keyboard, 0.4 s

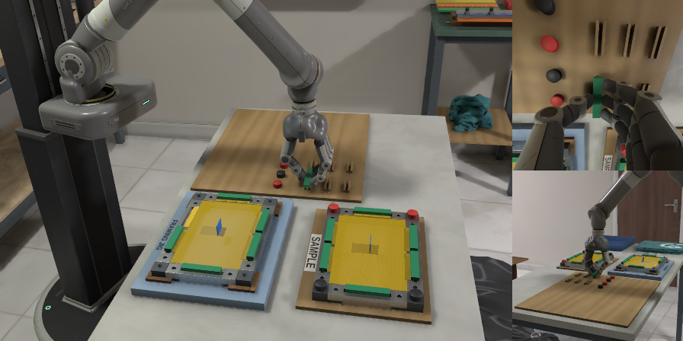R 99 734 1240, 5 100 -1, 98 -6 -21, 11, tips 0 -18 175, 30 16 178, 0 16 178, -30 17 178. Camera 782, -3 50 86, 100 5 0

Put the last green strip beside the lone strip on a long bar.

> a25 r38 s14 x11
